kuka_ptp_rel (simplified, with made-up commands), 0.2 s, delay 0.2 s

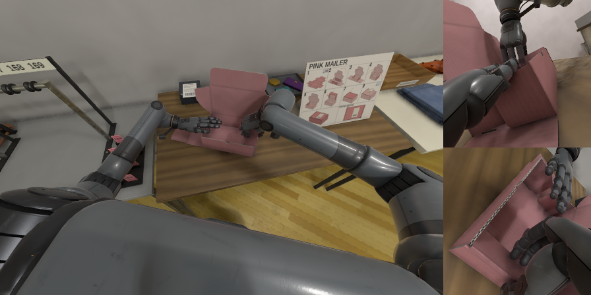R joints 47 44 -59 110 58 -68 -22, 533 -45 845, 22 -27 -94, 10 96 -26, 34, tips 17 20 123, 26 70 124, 6 72 124, -15 69 121. L joints 12 35 -8 85 107 -75 -69, 515 178 791, -3 -59 -81, -30 78 -55, 29, tips 60 -103 74, 33 -143 97, 6 -153 101, -21 -140 100. Torso joints 630. Base. Head 12 58. Camera 112 11 1371, 52 11 -85, 20 -98 0

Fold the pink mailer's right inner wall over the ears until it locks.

R: PTP_REL {A1 -0.65, A2 -0.03, A3 -2.36, A4 0.79, A5 -6.72, A6 0.54, A7 2.09}
R: GRIP(2.7)
R: SET_thumb({thumb_x 0.7, thumb_y 7.9, thumb_z -3.4})
R: SET_index({index_x -1.0, index_y -4.7, index_z -1.0})
R: SET_middle({middle_x 0.0, middle_y -1.9, middle_z -1.0})
L: SET_thumb({thumb_x -1.6, thumb_y 0.1, thumb_z -1.1})
L: SET_ring({ring_x 0.3, ring_y -1.3, ring_z -0.4})
